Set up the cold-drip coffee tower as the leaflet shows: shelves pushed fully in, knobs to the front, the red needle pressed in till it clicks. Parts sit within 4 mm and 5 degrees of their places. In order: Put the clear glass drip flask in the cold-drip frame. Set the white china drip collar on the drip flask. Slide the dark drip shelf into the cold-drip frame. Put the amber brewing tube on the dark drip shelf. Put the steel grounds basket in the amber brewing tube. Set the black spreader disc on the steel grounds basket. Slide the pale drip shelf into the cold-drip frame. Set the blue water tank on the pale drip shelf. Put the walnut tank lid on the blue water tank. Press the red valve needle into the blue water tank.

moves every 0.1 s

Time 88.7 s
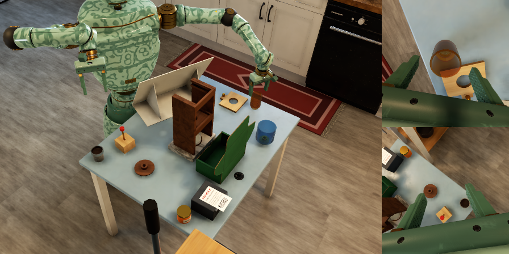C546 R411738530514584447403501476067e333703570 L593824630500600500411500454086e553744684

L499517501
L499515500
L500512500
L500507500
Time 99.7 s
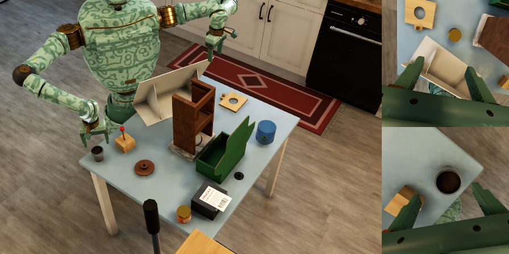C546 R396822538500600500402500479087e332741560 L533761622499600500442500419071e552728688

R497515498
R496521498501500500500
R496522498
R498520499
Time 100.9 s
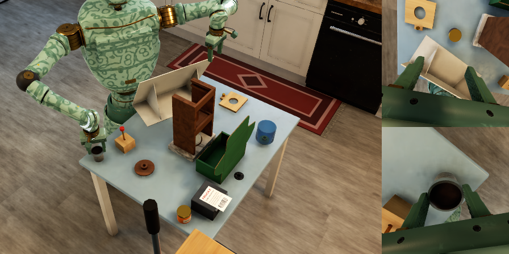C546 R395835537500600501402500479057e334747560 L533762622499600500442500419071e552728688

R500499500500500500490
R500499501500500500490
R499499501500500500490
hold
R500500500
hold
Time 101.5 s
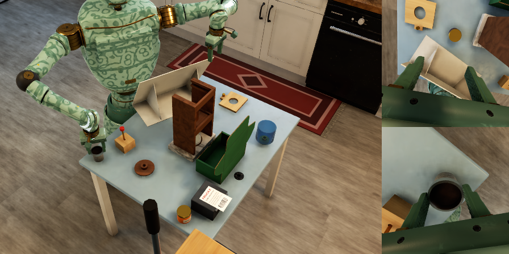C546 R394835537500600501402500479057e334747560 L533761622499600500442500419071e552728688

hold
hold
R500493500
R500486500
R500477500
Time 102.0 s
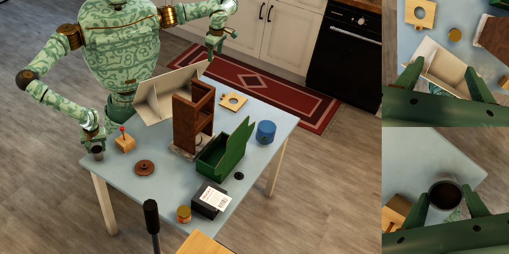C546 R395832537500600501402500479057e334746560 L533762622499600500442500419071e552728688

R499472501
R499468500
R500467500
R500466500
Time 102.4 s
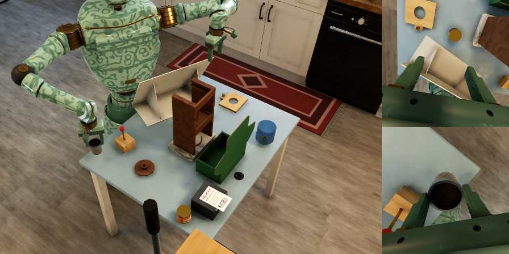C546 R394819537500600500402500479057e331740561 L533761622499600500442500419071e552728688

R500466500e496480503
R500472500
R500480500
R500491501
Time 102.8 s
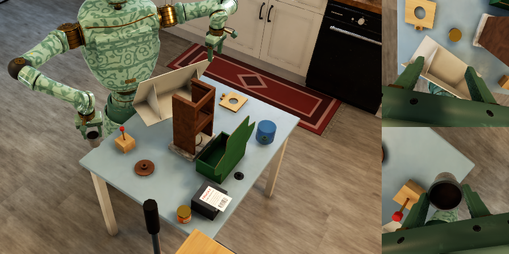C546 R394808537500600501402500479057e330733562 L533762622499600500442500419071e552728688

R500497500
R500499500
hold
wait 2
B498500500
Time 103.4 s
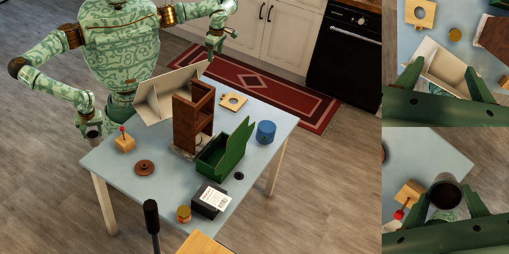C546 R394807537500600501402500479057e330733562 L533762622499600500442500419071e552728688

B490501499
B479502497
R499498503499500500500 B468502495
B458503494
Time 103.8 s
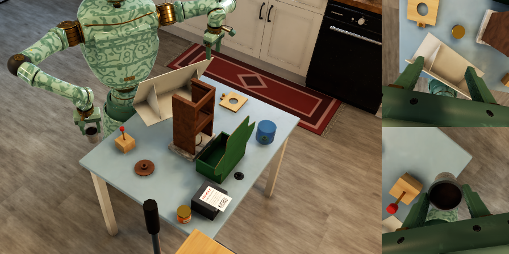C546 R391807545500600501402500480057e326733570 L530762628499600500441500419071e549728694

B450504493
B443504491
B437505490
B433505490
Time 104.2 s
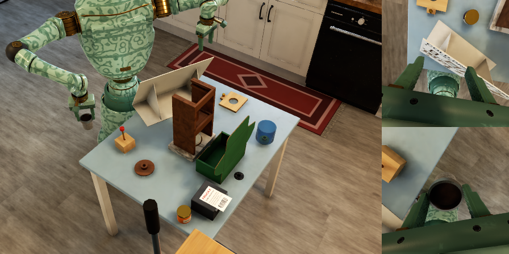C546 R381807568500600500402500482057e317733595 L522762647499600500439500420071e543728713

B431505490
B431506490
B434506490
B438505491
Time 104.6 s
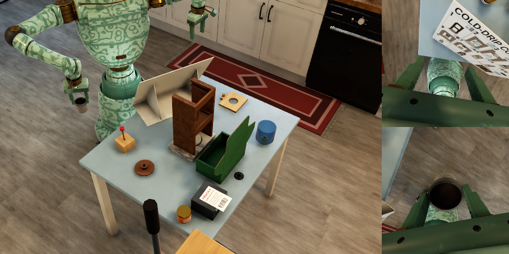C546 R369807596500600500401500485057e306733625 L512761672500600500437500422071e535728737

B444504492
B451503493
B460503494
B471502496
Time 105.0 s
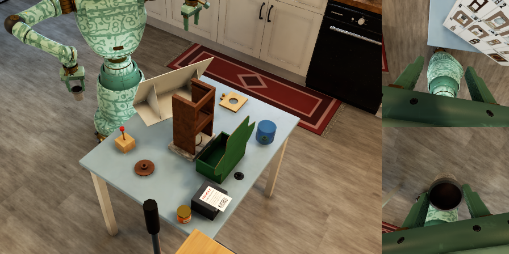C546 R361807617500600500401500487057e298733647 L505761690500600500435500424071e530728754

B482501497
L500500498500500500500 B492501499
B498504499
B499509498
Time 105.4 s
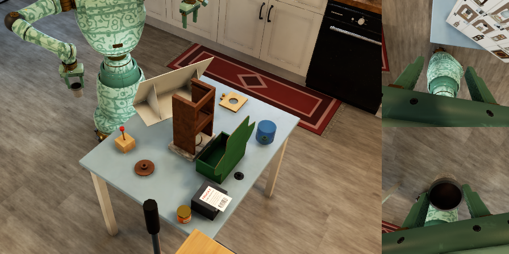C546 R359807622500600500401500488057e297733652 L504761694500600500435500424071e529728758

B499515497
B498521496
B498527494
B497533492
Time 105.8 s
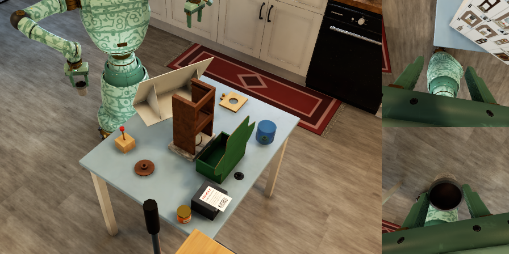C546 R365807626500600500401500489057e303733657 L511761696500600500434500425071e537728760

B496538491
B496542491
B495547490
B495551489
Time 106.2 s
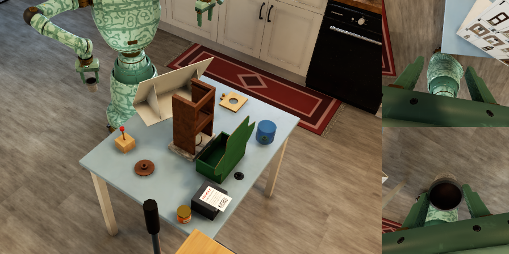C546 R378807633500600500400500492057e317733666 L526761699500600500432500427071e553728762

B495553488
B494555488
B494557487
B494559487
